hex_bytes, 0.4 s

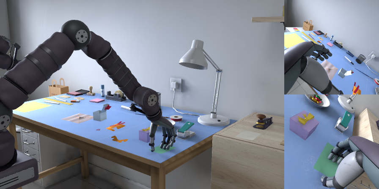R 61 513 1261, -8 99 -7, 70 10 71, 46, tips 15 11 140, 21 72 140, 4 73 140, -12 74 136, -27 76 121. L -472 241 1524, 84 51 19, 22 0 -97, 114, tips 15 24 137, 21 -109 141, 4 -109 141, -13 -110 136, -28 -111 118. Camera 1270, 0 22 98, 100 1 0

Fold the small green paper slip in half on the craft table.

7E468682980080080097C800800800800800800800800800800800800800800800800800800800800800000800800800800800800800800800800800800800800800
